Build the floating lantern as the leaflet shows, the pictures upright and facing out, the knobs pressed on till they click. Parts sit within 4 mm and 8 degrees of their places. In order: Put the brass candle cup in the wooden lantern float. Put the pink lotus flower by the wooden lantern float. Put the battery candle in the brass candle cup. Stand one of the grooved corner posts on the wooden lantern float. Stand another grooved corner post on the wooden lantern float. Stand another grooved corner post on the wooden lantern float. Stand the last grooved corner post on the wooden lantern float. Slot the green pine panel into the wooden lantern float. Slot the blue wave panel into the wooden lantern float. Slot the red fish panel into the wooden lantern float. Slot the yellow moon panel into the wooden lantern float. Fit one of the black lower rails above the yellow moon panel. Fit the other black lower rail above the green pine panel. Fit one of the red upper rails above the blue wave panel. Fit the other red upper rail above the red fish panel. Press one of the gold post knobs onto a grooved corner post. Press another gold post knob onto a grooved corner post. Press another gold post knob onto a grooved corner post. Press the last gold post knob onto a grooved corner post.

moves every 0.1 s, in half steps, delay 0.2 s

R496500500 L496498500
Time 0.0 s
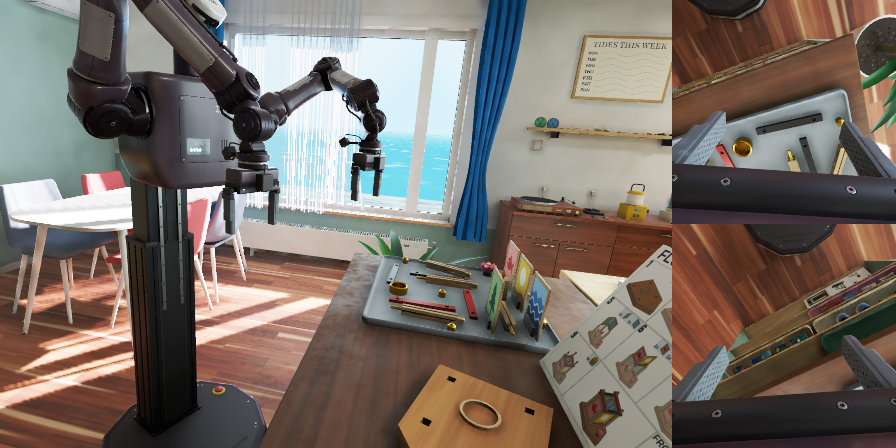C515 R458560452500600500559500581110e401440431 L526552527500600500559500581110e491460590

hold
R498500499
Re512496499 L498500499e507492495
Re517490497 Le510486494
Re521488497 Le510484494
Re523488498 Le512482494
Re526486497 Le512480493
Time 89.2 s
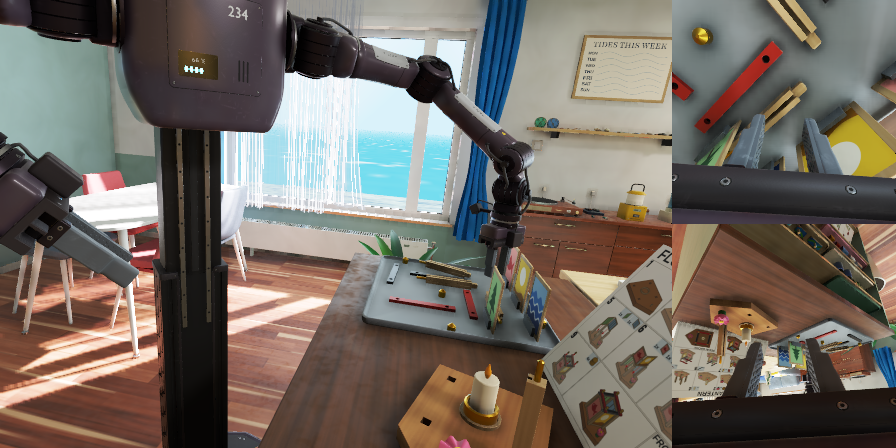C515 R449542343559571539445500584041e344469353 L607587477500600500591500540036e554470502

L499514488499560497500
L498520490498544499500
L497516496500524500500
L498508499
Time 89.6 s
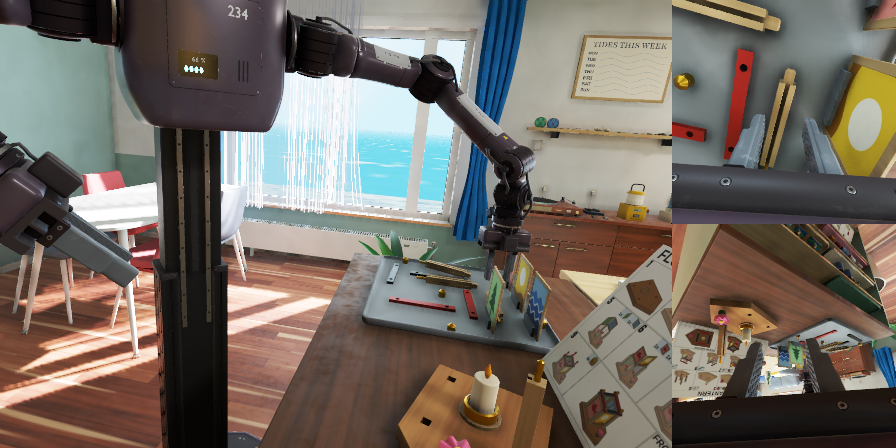C515 R449542343559571539445500584041e344469353 L608590474500600500599500489036e555471498

hold
hold
hold
hold
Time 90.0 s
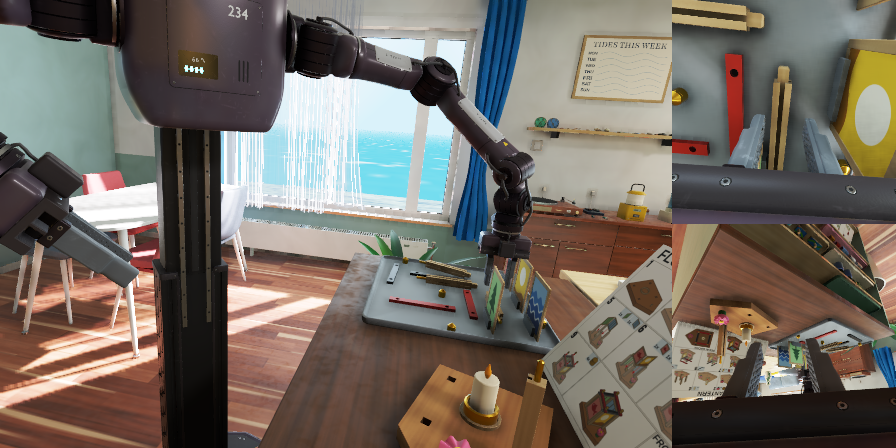C515 R449542343559571539445500584041e344469353 L608593474500600500598500478036e556472496

L492528503
L489556504
L493558501
L498542499
L497522501
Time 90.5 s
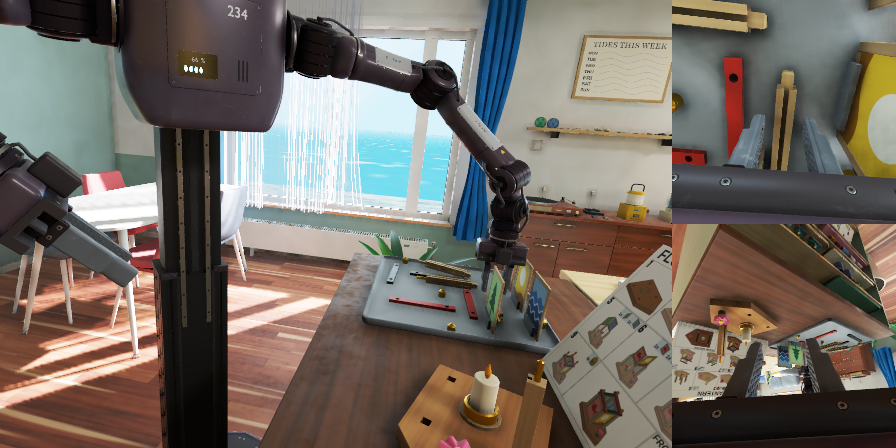C515 R449542343559571539445500584041e344469353 L607599474500600500598500479036e556475493

R495498502
R495498502
L497496501500500500473
hold
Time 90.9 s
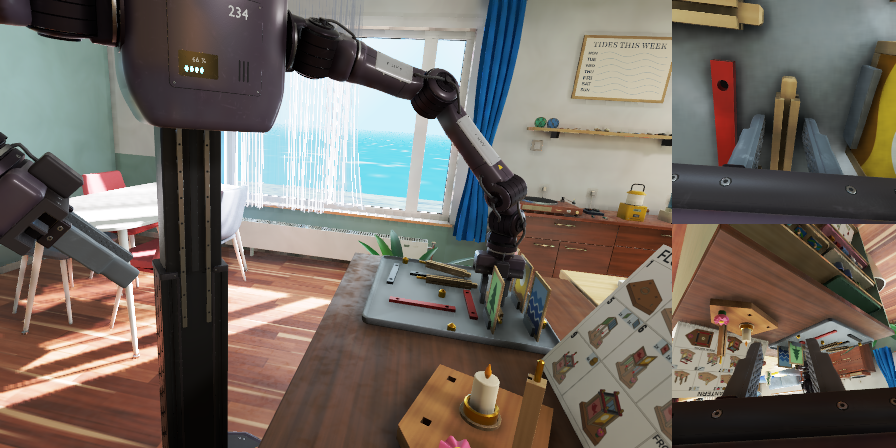C515 R449542343559571539445500584041e344469353 L607605474500600500598500479036e556480490

hold
hold
hold
hold
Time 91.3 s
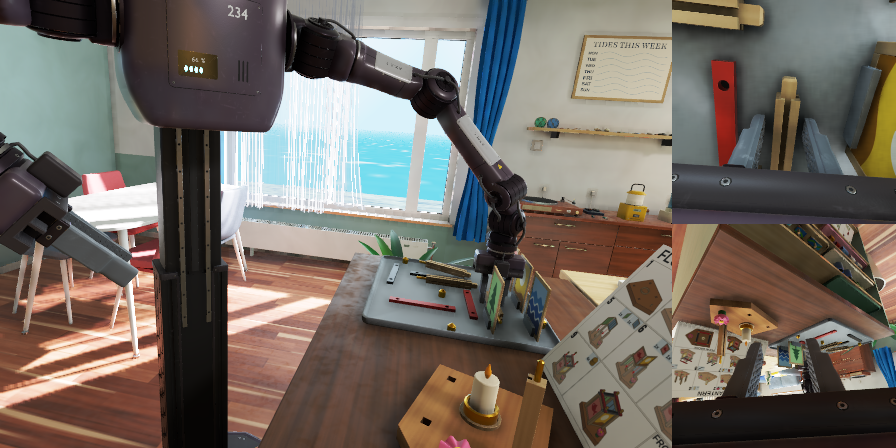C515 R449542343559571539445500584041e344469353 L607605474500600500598500478034e556480489

hold
hold
R497478501 L497468501
R496460500 L497434501
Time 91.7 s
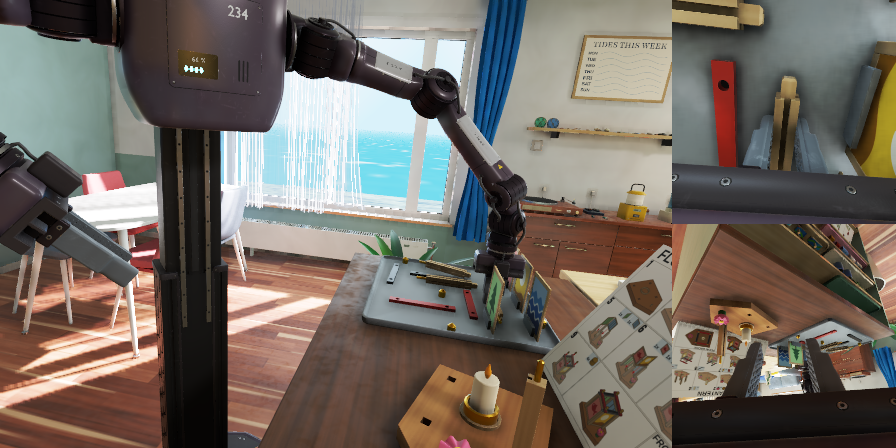C515 R449542343559571539445500584041e344469353 L607605474500600500598500478019e556480489

R495468502 L497408501
L497396501
L497390501
L492394494500502500500
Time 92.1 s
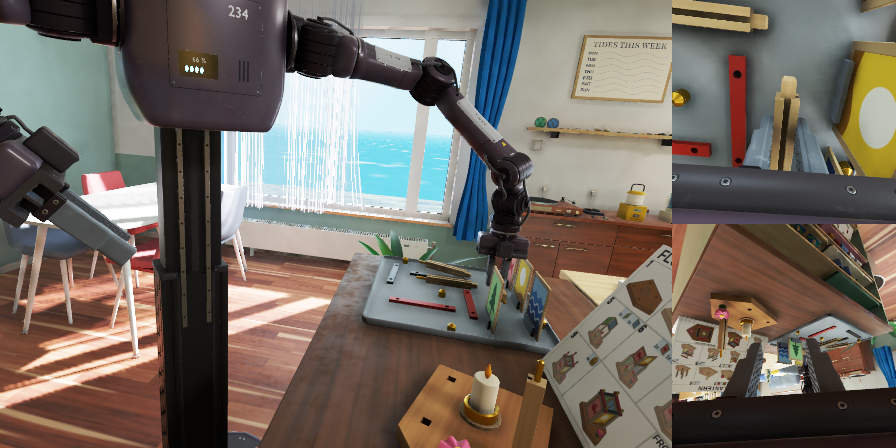C515 R449536343559571539445500584041e343468354 L607590474500600500598500479019e555472497

L466412470496506503500
L436436445492510503500
L417464429488512503500
L407484420487512505500
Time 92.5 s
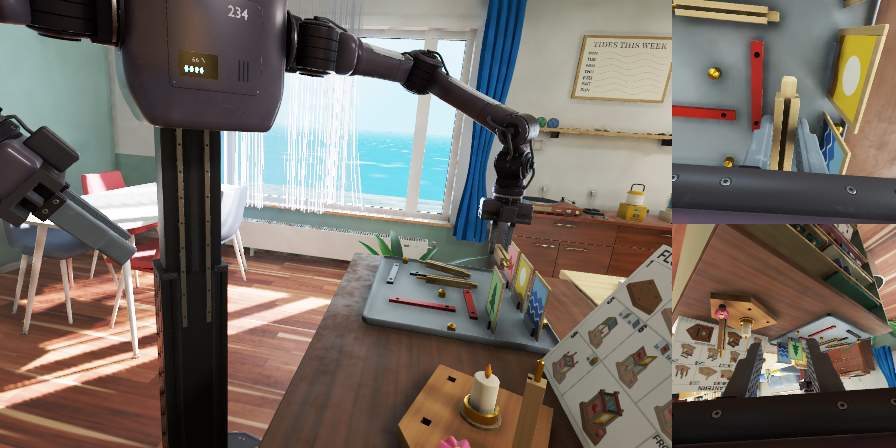C515 R449536343559571539445500584041e343468354 L600568468499600497597500474019e549465512

L404494418486514506500
L404496418486514506500
L405494417484514506500
L404496418484516506500
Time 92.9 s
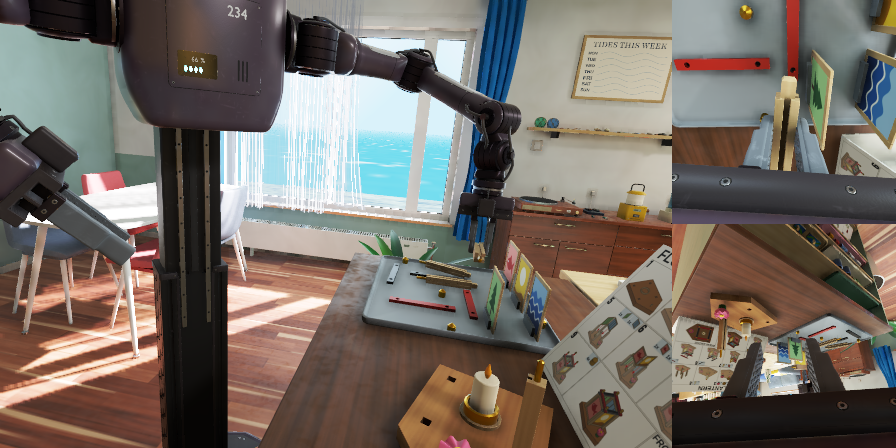C515 R449536343559571539445500584041e343468354 L582566452496599488594500466019e547464515

L403496420485518508500
L403494420485516508500
L405494421485516508500
L406494419484518510500
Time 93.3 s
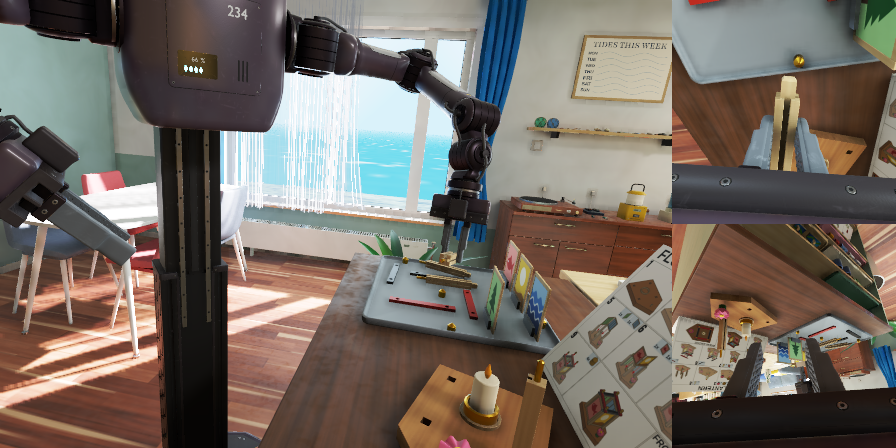C515 R449536343559571539445500584041e343468354 L561566434489597478589500455019e548465513

Re502500496 L403494420484518510500e525502452
L403494420484516510500e527502444
L406492419484516510500e527502435
L404494423486516511500
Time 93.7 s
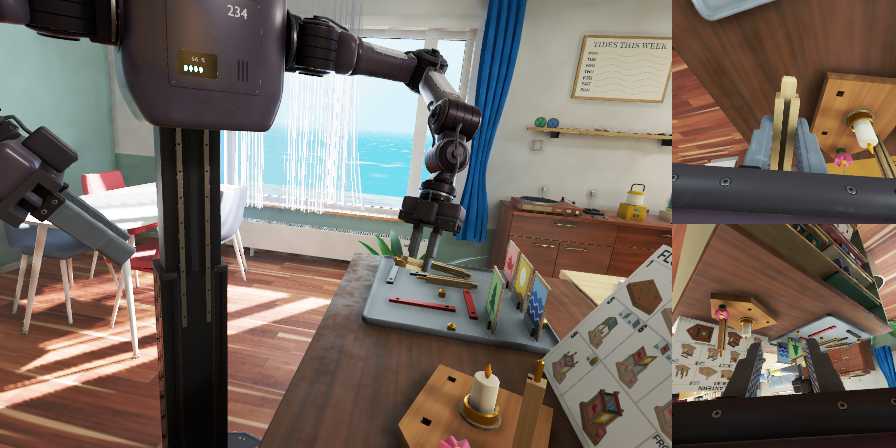C515 R449536343559571539445500584041e343468354 L540565416479593470582500443019e553466505

L404494423486516511500
L403494425486516511500
L404492423486516511500
L406494424488516512500e506516403
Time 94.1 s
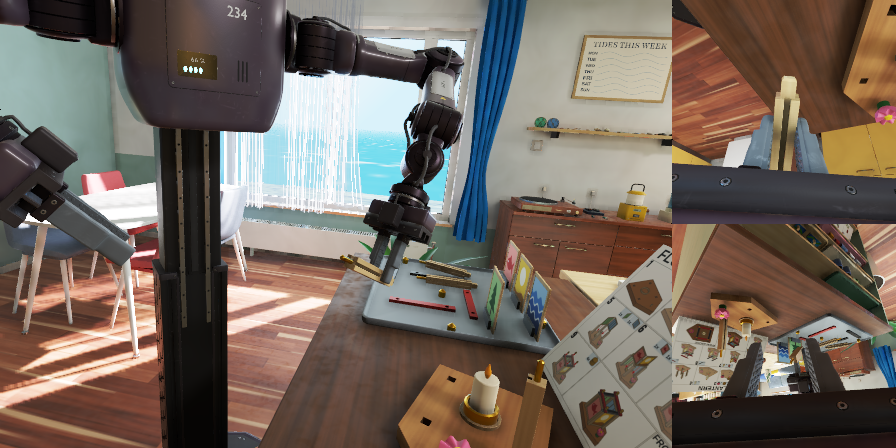C515 R449536343559571539445500584041e343468354 L519564398467587464575500433019e558467490

L406494424489516513500e500518402
L406492424489516513500e492524405
L405494426490514511500e486522405
L405494426489514510500
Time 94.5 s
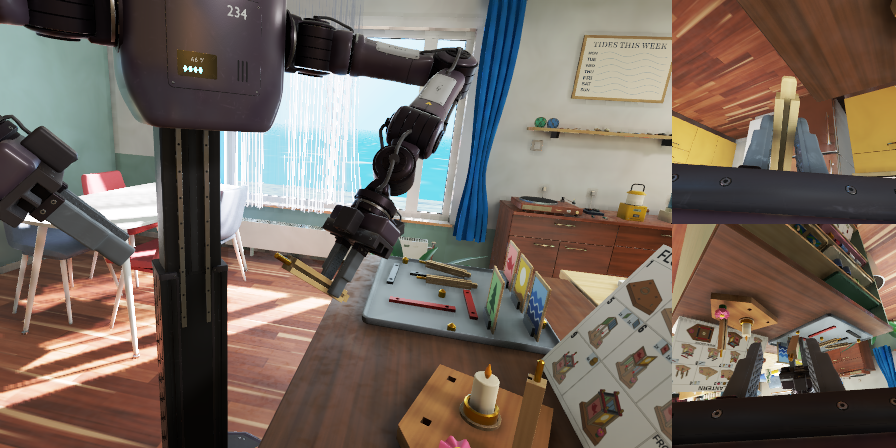C515 R448536343559571539445500584041e343468354 L498563380455580461566501425019e559471470

L407492426490514511500
L412492429492512512500
L428494441494508508500e466520428
L448496460496504505500e472508447
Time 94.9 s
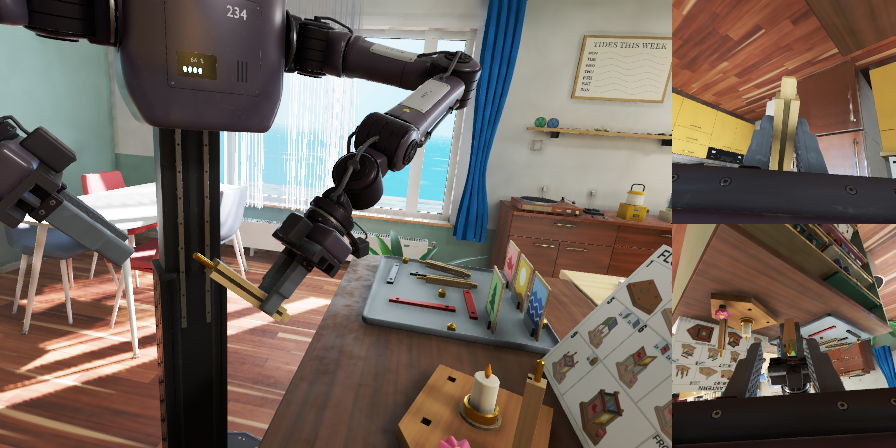C515 R448536343559571539445500584041e343468354 L477561363444573462557501418019e555477450

L474496481e482508469
hold
hold
L503498504
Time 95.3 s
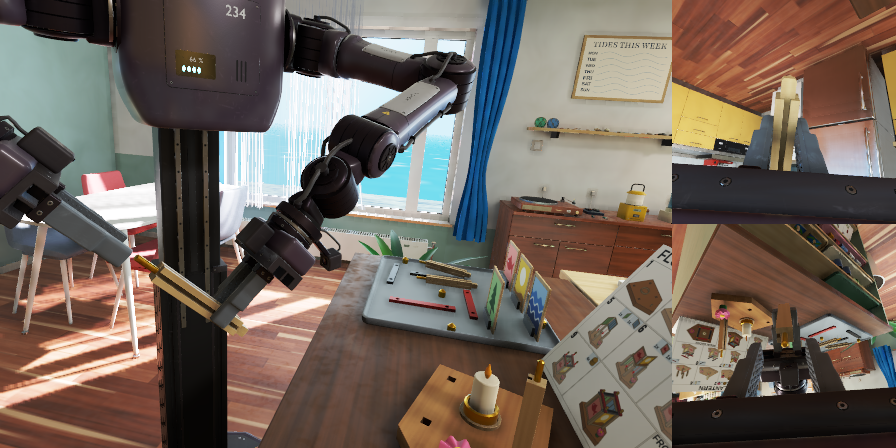C515 R448536343559571539445500584041e343468354 L467561355441571462555500416019e549480438

hold
L499500502
L500500504
R503498504 L502502505
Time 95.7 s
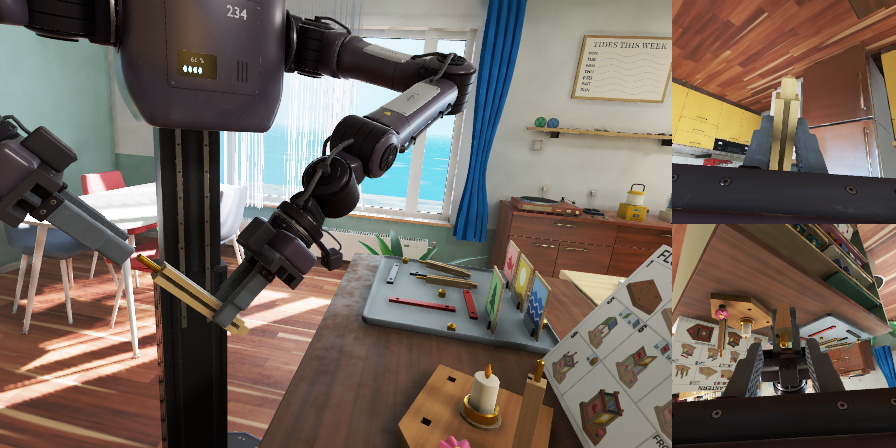C515 R448536343559571539445500584041e343468354 L467561355441571461555500416019e549480438

hold
hold
R501498503
hold
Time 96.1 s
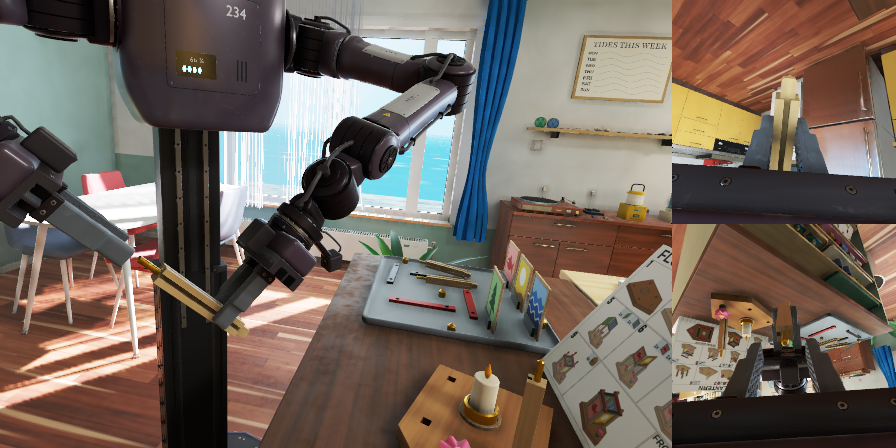C515 R449536343559571539445500584041e343468354 L467562355441571461555500416019e549481438

B500500502
B500500508
B500501517
B500501526
B500501535
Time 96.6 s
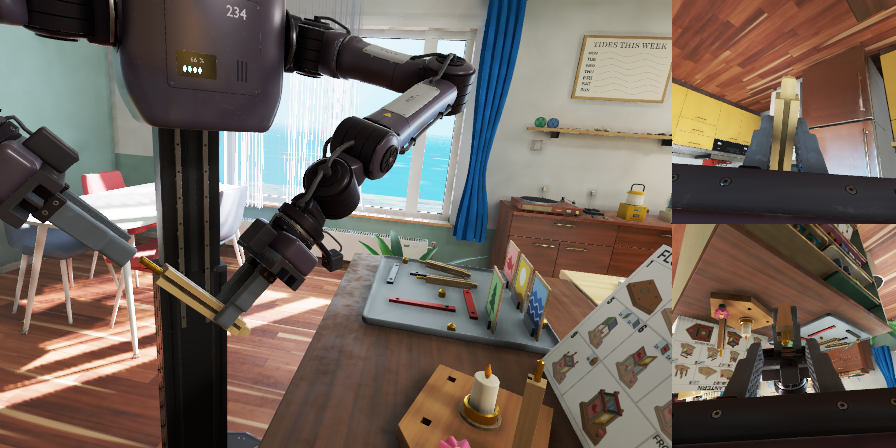C515 R450536343559571539444500583041e344468353 L468562356441571461555500417019e549481440

B499501543
B499502550
B500502557
B500502564
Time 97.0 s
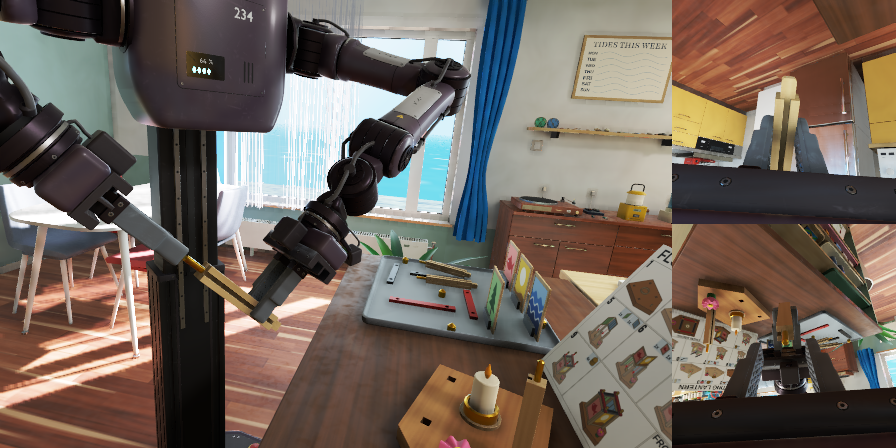C515 R464536347554571546435500576041e360468343 L481562362446571454565500424019e551481458

B499502568
B499502572
B499502576
B499502579
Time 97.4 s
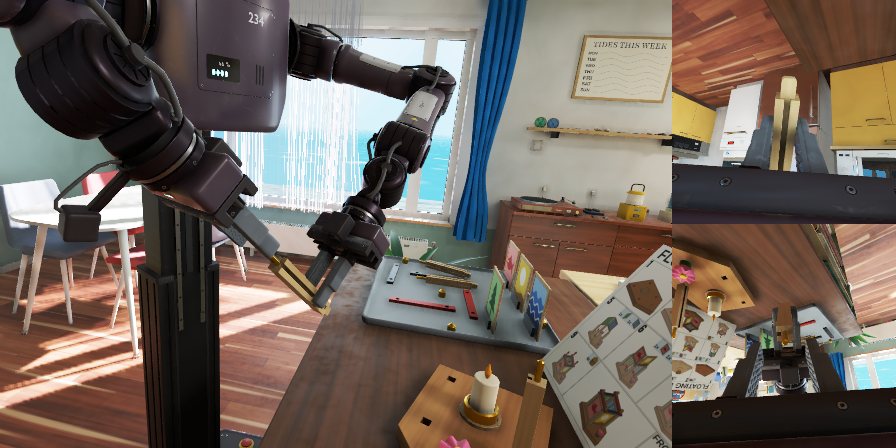C515 R483536355545571555423500563041e379468334 L497562373455571445577500437019e550481477

B500503579
B500503580
B499502579
B499502577
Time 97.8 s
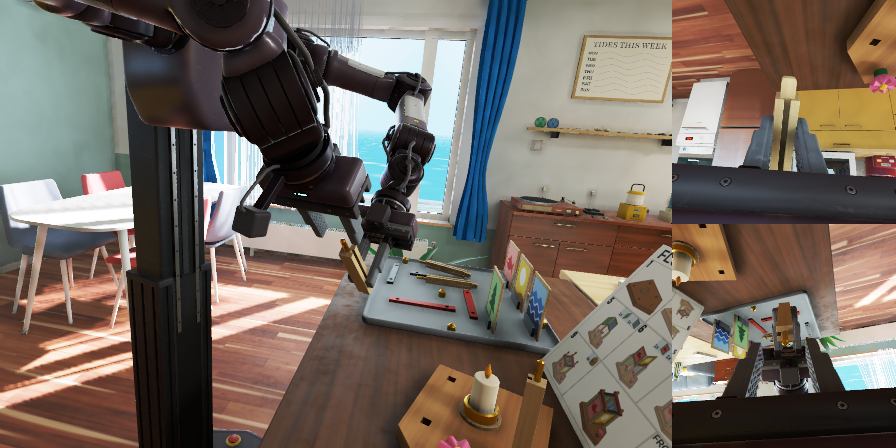C515 R509536375528571565408500540041e419468326 L518562396471571435592500460019e539481514

B499502574
B499502570
B500502565
B500502559
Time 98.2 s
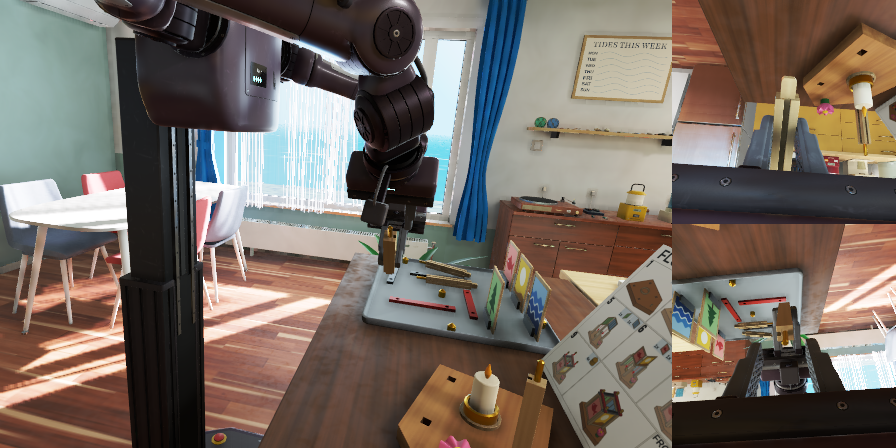C515 R525536394514571569402500520041e443468327 L529562417485571431598500480019e528481533

L499498502 B500502553
B499502547
B499501539
B500501530
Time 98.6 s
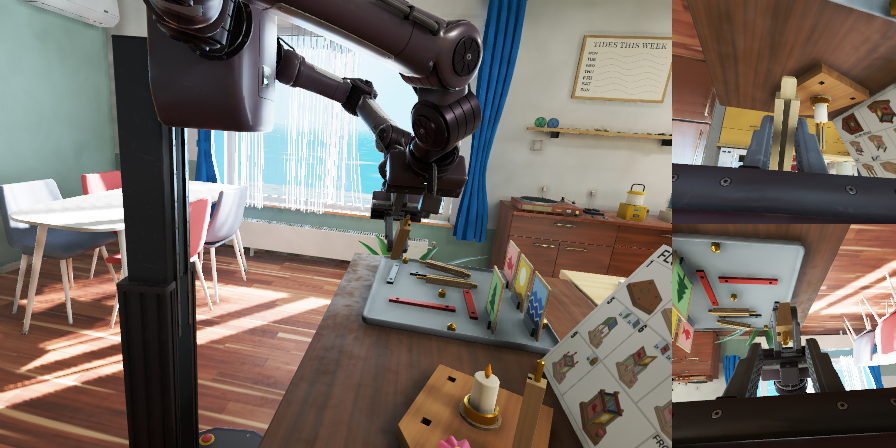C515 R536536414501571571400500502041e467468333 L536562437498571429600500498019e513481551

B500501521
B500500512
hold
hold
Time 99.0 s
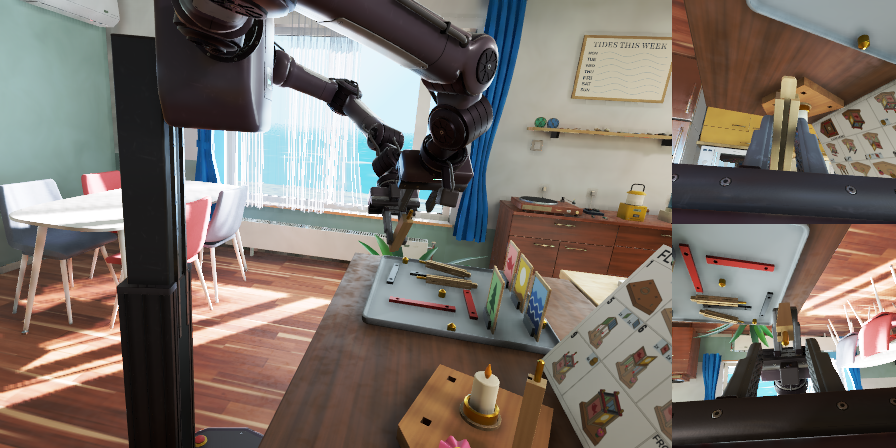C515 R540536426494571570400500492041e480468338 L537561448506571429600500508019e503480559

hold
hold
hold
hold
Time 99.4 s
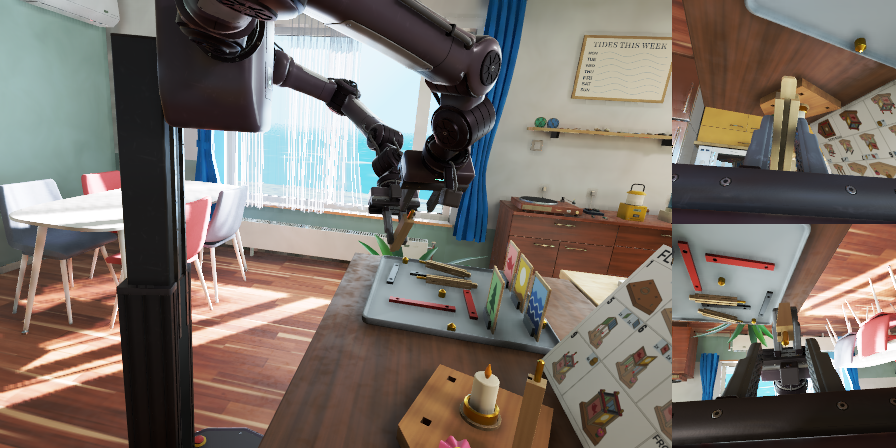C515 R540536426494571571400500491041e481468338 L538561448506571430600500509019e503480560

hold
hold
hold
R495516520
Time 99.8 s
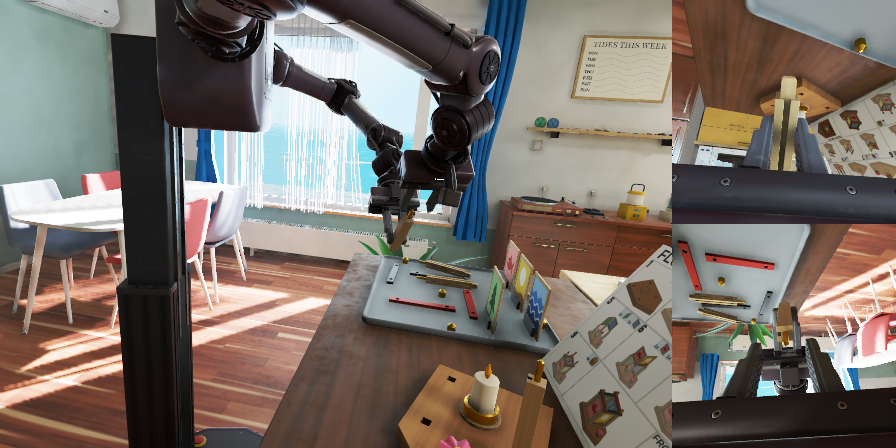C515 R540536426494571571400500491041e481468338 L538561449506571429600500509019e503480560

R493534539
R493542548
R495544548
R494536539
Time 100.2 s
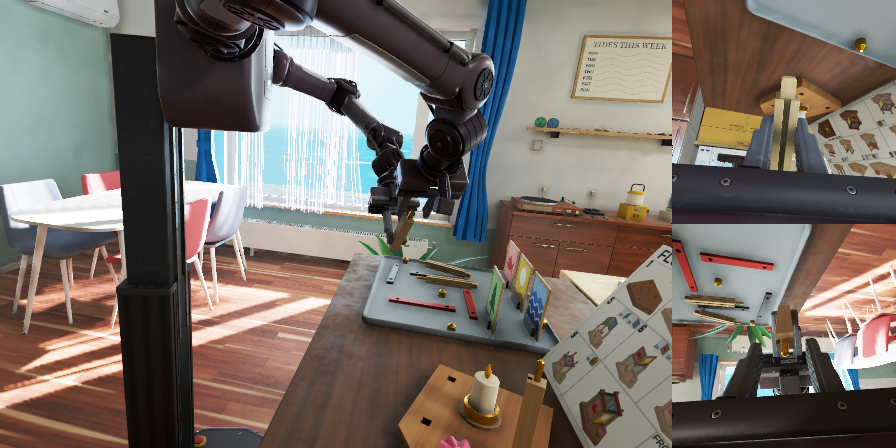C515 R539543433494571571400500491041e485471340 L538561448506571430600500509019e503480560

R493526528
R493512514
hold
hold
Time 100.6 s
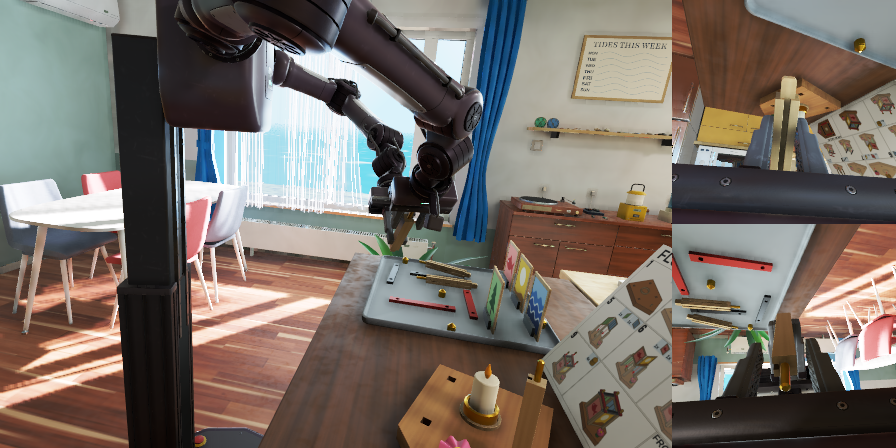C515 R539549439493571570400500491041e488474343 L538561449506571429600500509019e503480560

R499498502500500500468
hold
hold
hold
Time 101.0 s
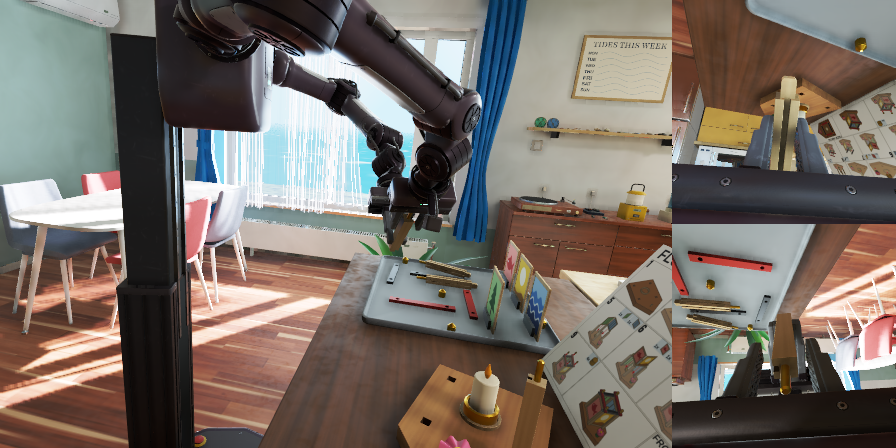C515 R539549439494571571400500491041e488474343 L538561448506571430600500509019e503480560

hold
hold
hold
hold
hold
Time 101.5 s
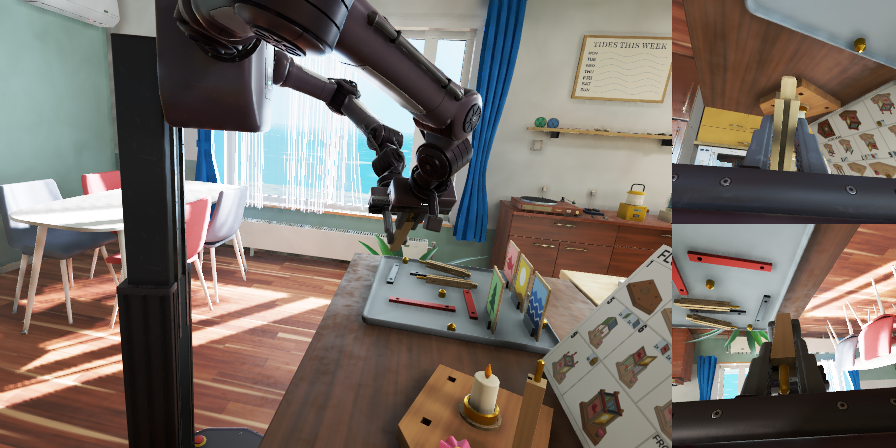C515 R539549439493571571400500491020e488474343 L538561449506571430600500509019e503480560

L496498503500500500517
hold
hold
hold
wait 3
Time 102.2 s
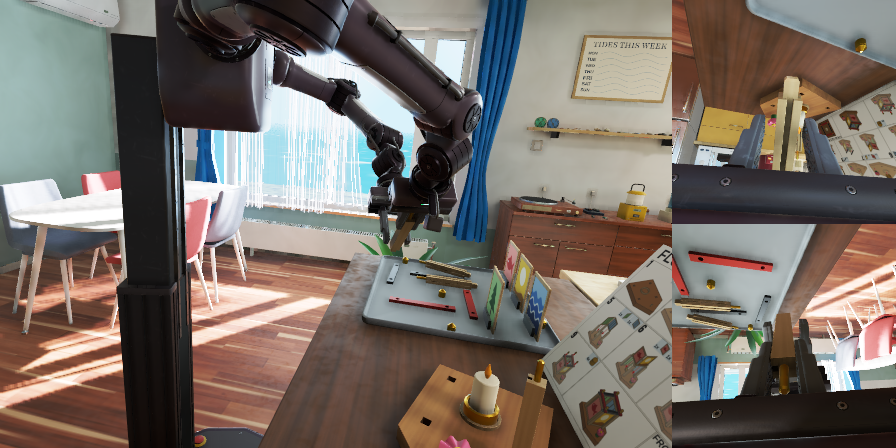C515 R539549439494571571400500491020e488474343 L538561449506571430600501509036e503480560

hold
hold
hold
L498498504
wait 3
R498496486 L495476524
R503496466498496499500 L489458550503500499500
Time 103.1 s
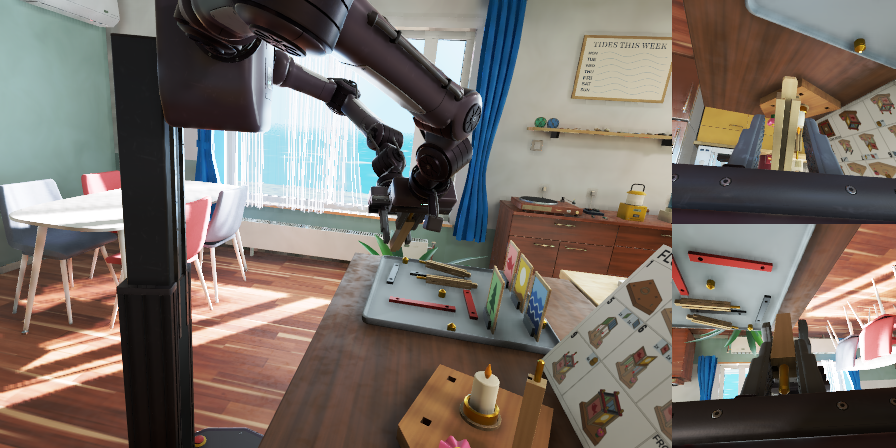C515 R539549439494571571400500491020e488474343 L538561449506571430600500509036e503480560

R514502447492478498500 L472466582520500501500
R525514434486458498500 L453488606540500504500e484438532
R530520432482442496500e590482558 L447502614555500506500
R533522436479432492500e600470579 L446508616565500507500
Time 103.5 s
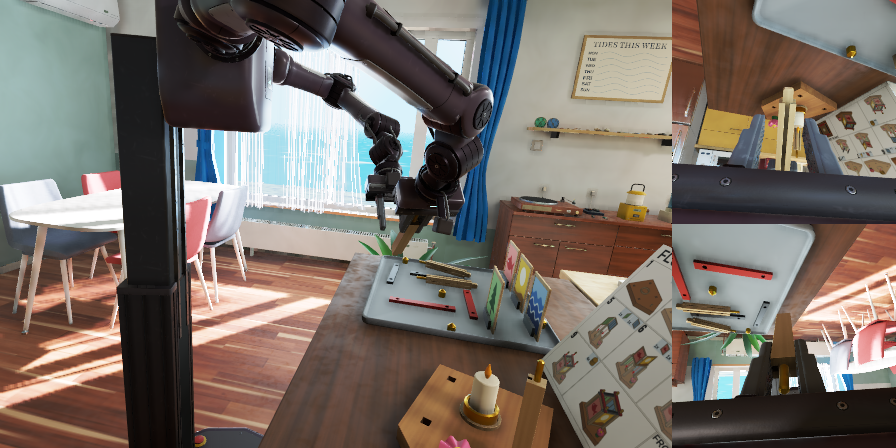C515 R541549431489572568401500484020e489473343 L535555459506575434600500509036e499474567

R533520440479430488500e598458587 L445508620570500507500
R529518443482430487500e587444595 L444506617565500507500
R530514441484430483500e572444595 L451502597549500504500
R533512440484430479500 L461498572532500502500
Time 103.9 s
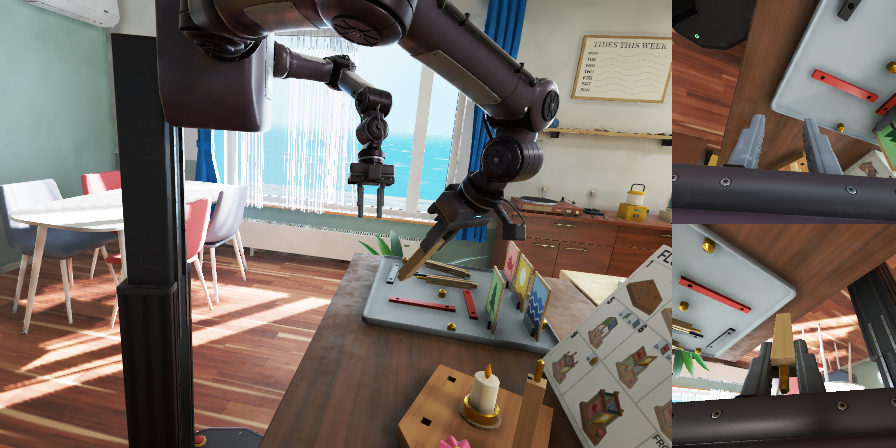C515 R548554417466582547420500440020e507467357 L524556485502597474600500510036e499461568

R531514444486430478500 L476498540
R533516445491430478500 L491500514
R537518447493430477500
R538518447496430476500e508494520
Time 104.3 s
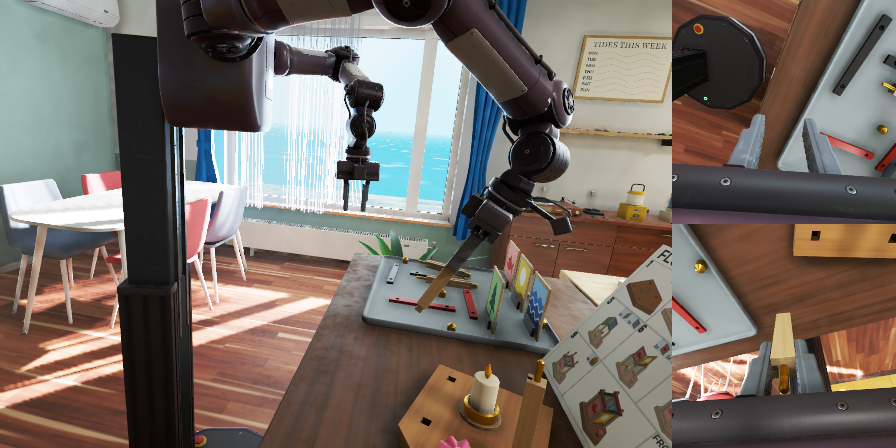C515 R555558404461590517461501408020e518458373 L516556500501600499600500510036e500456566

R537516447500430478500e501506503
R537516447504430478500e493516481
R538516449506432478500e488528470
R539516450508432479500e485528466
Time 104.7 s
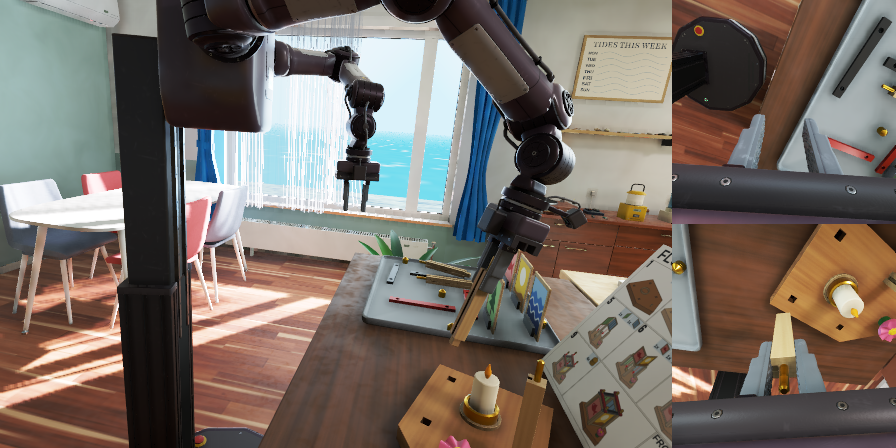C515 R564562393474596497514500401020e520456377 L516557500500600500600500510036e501456566

R542518449511430481500e484530468
R544518450515434483500e488526474
R537524456513446486500e493532488
R531526464509462491500e504532506
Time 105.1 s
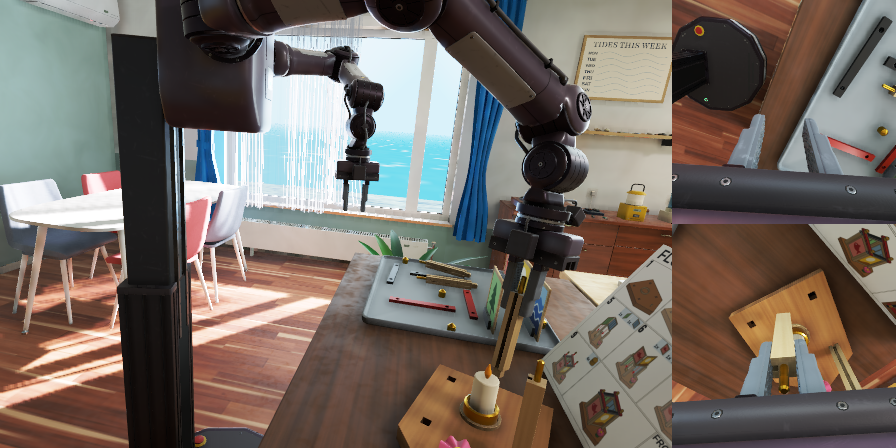C515 R574566381492600494563500422020e516461368 L516556500500600500600500510036e501456566

R516520481504480495500
R502508496
R496500503
hold
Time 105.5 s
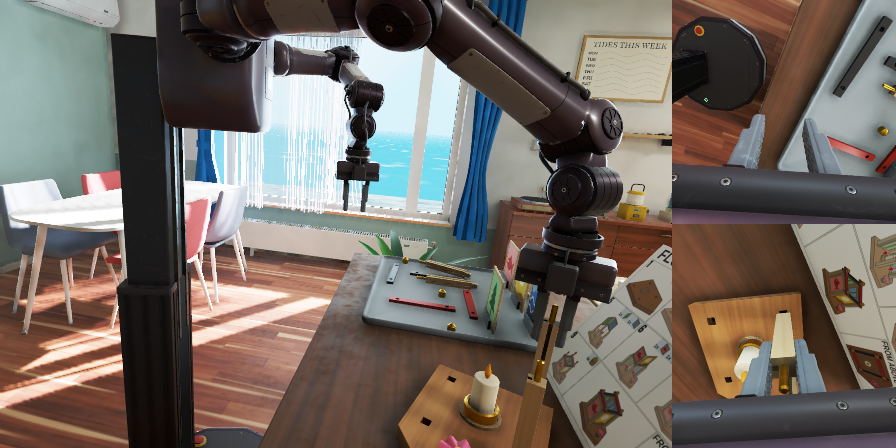C515 R581572373500600500583501444020e515466367 L516557500500600500600500510036e501456566

hold
hold
L497500501
hold
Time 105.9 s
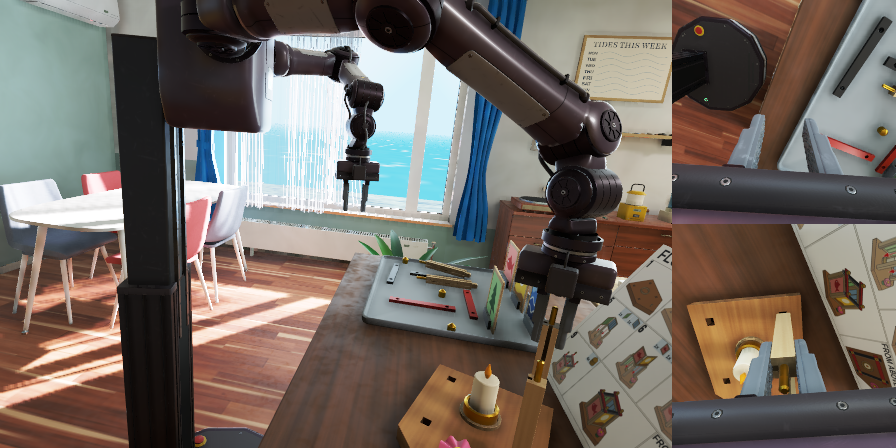C515 R581572373500600500583500444020e515466367 L516556500500600500600500510036e501456566

R495496502
R494494504
L496500500
hold
hold
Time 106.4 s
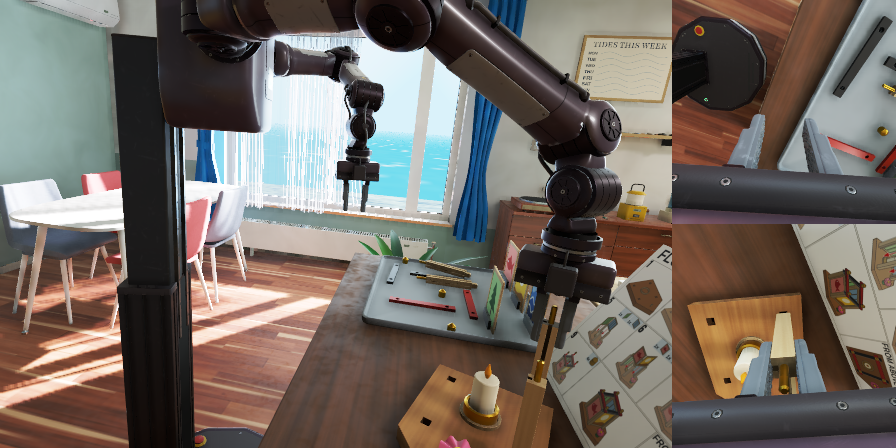C515 R581572373500600500583500444020e514466366 L516557500500600500600500510036e501456566

hold
R496502503
R495506502
R495506502498498499500
R497506501
